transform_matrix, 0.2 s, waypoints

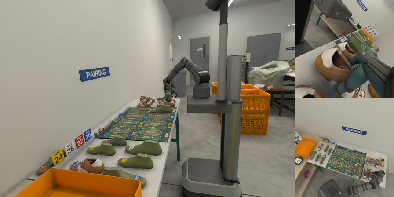R 378 -228 35, 0 0 -100, -2 100 0, 53, tips 13 5 104, 18 68 105, 3 73 105. Base. Camera 148 1282 464, 27 -93 -24, -96 -26 -9
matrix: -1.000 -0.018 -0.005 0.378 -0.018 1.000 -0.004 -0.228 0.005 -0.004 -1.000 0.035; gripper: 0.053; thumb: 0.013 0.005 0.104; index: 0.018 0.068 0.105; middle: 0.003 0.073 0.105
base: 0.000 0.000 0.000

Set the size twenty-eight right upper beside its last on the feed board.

matrix: -1.000 -0.027 0.003 0.381 -0.027 1.000 -0.003 -0.194 -0.003 -0.003 -1.000 0.110; gripper: 0.039; thumb: 0.014 0.018 0.104; index: 0.018 0.059 0.104; middle: 0.003 0.068 0.104
base: -0.001 0.000 0.000
